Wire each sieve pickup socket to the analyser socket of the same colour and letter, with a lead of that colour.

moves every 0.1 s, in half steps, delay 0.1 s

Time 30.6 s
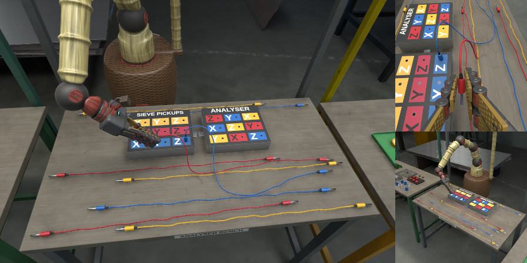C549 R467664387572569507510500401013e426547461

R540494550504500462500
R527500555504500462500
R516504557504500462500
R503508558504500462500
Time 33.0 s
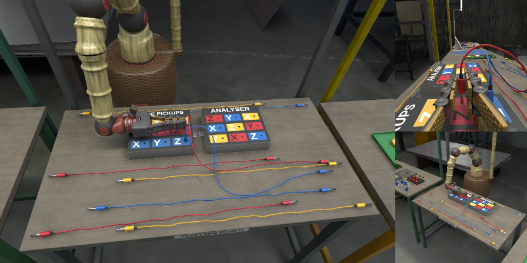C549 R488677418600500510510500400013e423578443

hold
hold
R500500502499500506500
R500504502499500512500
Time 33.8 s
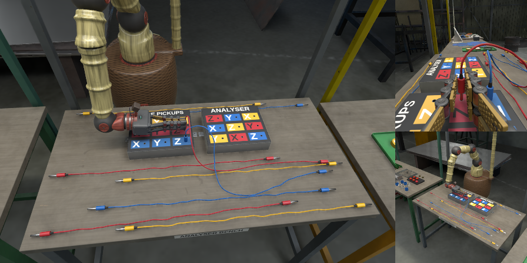C549 R488678418599511510510499400013e424572446

R500530502499500512500
R500534502499500512500
R502534502
hold
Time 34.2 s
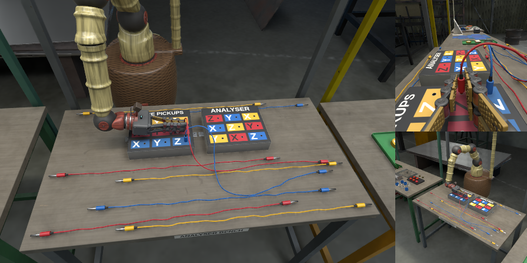C549 R488682418598517510510499401013e424573446

hold
R502506502501502504500
R502500502502502502511
hold
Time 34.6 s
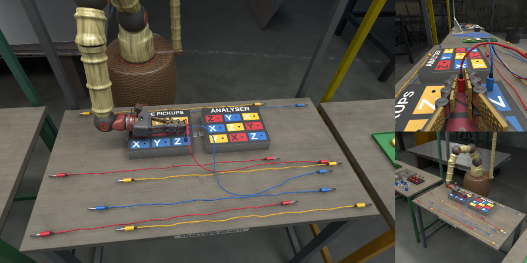C549 R488682418598517510510500401013e424573446

hold
hold
R500496502500500500500
hold
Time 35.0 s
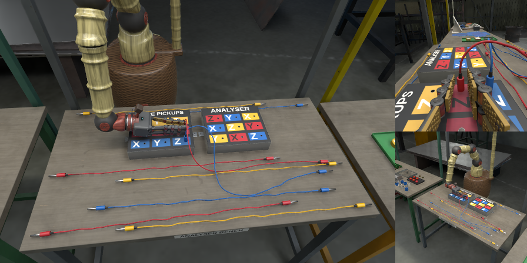C549 R488683417598518510510500401024e424572446

R495494503
R481492502500500502500
R466486498499500506500
R454472496498502518500
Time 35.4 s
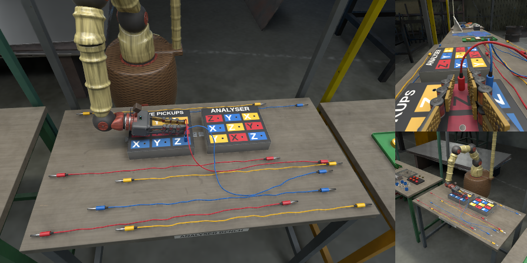C549 R484682417598520510510500400024e422570447

R450462495498500528500
R450458487497500534500
R450462475496500538500
R450466456496498538500
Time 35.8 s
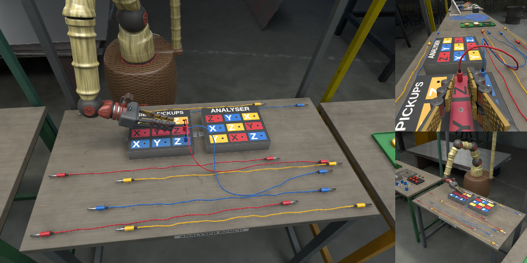C549 R475675415592538508509500400024e420558456

R453470444496498538500
R454476432498500538500
R455480426496500538500
R453482424496500538500
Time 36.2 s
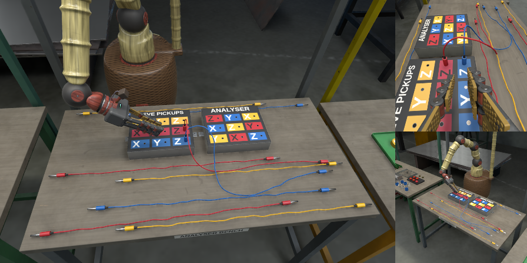C549 R465670402578562507509500400024e422547464

R455482425496500538500
R455484425496500538500
R455488425496500538500
R455494425496500538500
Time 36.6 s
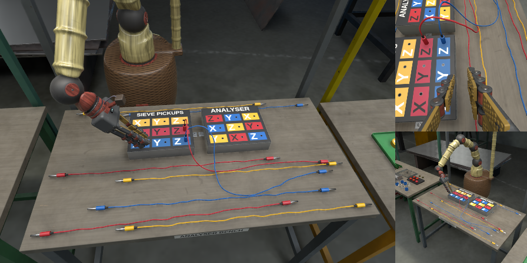C549 R453667384555583506510500400024e425544462

R457496425496500538500
R457500425496500538500
R457504425494500538500
R455510426494500538500
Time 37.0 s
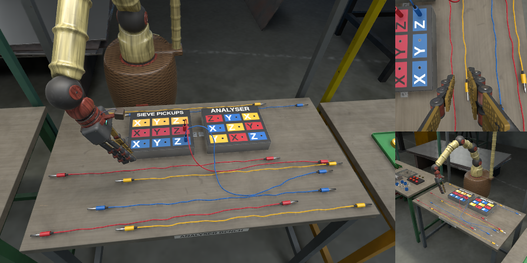C549 R445667369534594504510500400024e428546458

R457512427496500538500
R457516427495500540500
R458522429495500540500
R461532436496498536500
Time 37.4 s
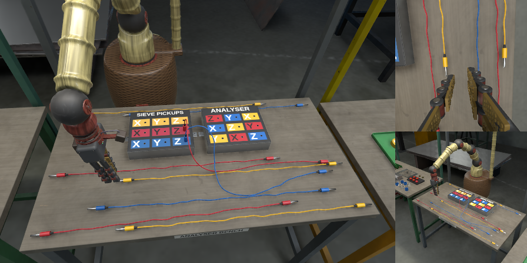C549 R435670353506600501510500400024e432553449

R466538443495498532500
R472538459496500526500
R481530473496500518500
R492516490498500510500
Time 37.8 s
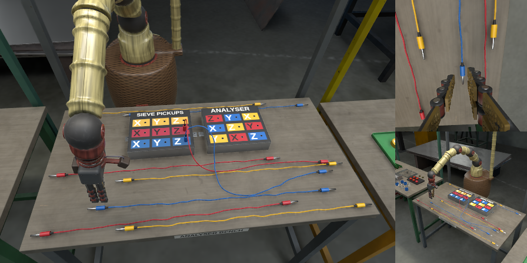C549 R429677341486599499510500400024e435564439

hold
hold
R499498504
hold
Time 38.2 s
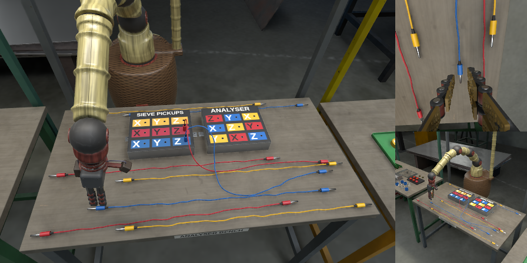C549 R428679341483599498510500400024e437566438

hold
R498510502
R497526503
R499544506
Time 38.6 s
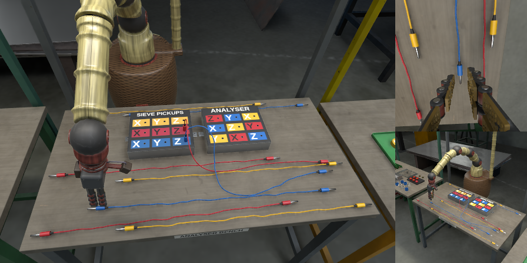C549 R428681341483599498510500400024e437567437

R499552506
R499554506
R497548503
R497534503
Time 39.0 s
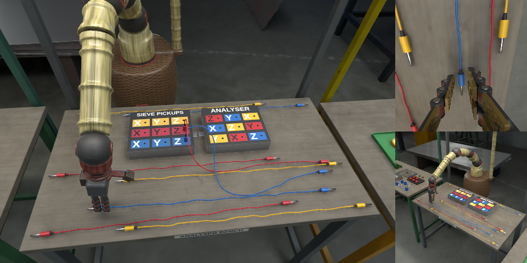C549 R428693341483599499510500400024e437573434

R499522504498500500476
R500510502
R499504504500500500500
R499506504
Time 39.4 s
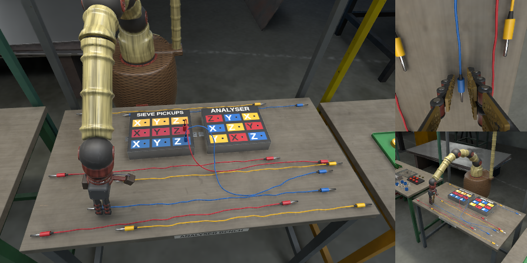C549 R428696341483599497510499400024e436574433

hold
R499504506
hold
hold
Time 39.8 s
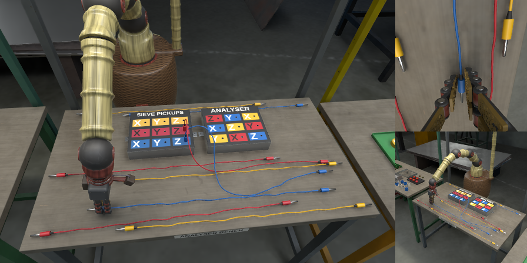C549 R428696341483599497510499400013e436574433

hold
R500486508503500497500
R504466509502500490500
R508440508501500478500
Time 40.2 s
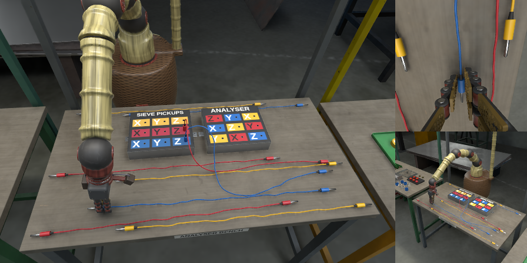C549 R428695341485599498510500400013e436574433

R511430513503500468500
R519428516504500462500
R529432519505500460500
R541438526505500460500
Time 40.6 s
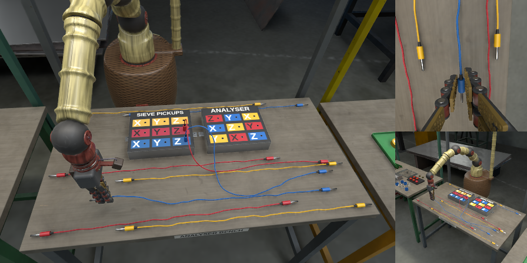C549 R432682344507600500510499400013e431566438

R552446532505500460500
R561450538505500460500
R567454541505498460500
R566458543505498460500
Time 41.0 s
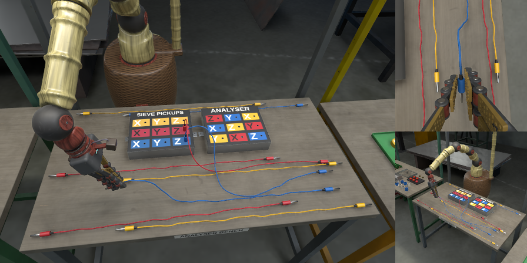C549 R443671351535594503509499400013e427560443

R561462546505500460500
R552468551505500458500
R545474557505500458500
R533480563505500458500
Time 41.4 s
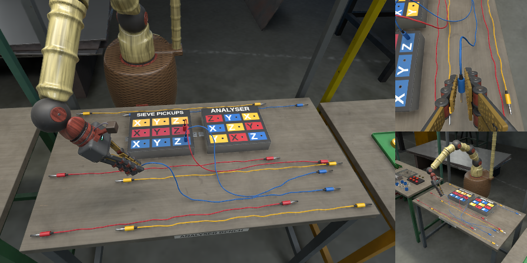C549 R457664362562578506510500400013e424556448

R524486569505500460500
R515494573505500460500
R507502577505498460500
R498508584505498460500
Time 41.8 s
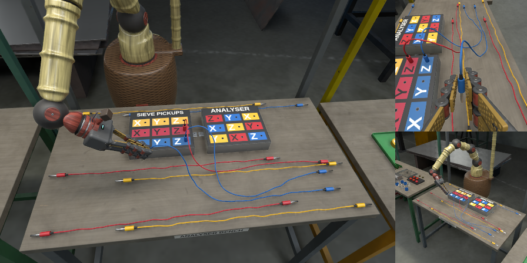C549 R460663375580560507509500400013e420555450

R493512587505500460500
R495514587505500460500
R504518583504498462500
R523522571503498468500
